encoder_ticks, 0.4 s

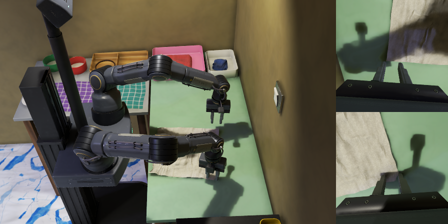R joints 16 65 30 83 -64 55 -26, 545 -155 14, 1 -1 -100, 94 -34 2, 31. L joints -32 74 -56 68 -140 -63 70, 585 136 72, -6 -3 -100, -100 8 5, 31. Torso joints 537. Base. Camera 435 -1176 1368, -5 73 -68, 100 1 -6
2235,2786,2394,2995,1322,2679,1757,31,1685,2891,1412,2824,456,1332,2841,31,537,0,0,2048

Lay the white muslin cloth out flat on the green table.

2235,2780,2397,2992,1330,2686,1756,28,1684,2890,1412,2825,456,1332,2841,31,537,0,0,2048
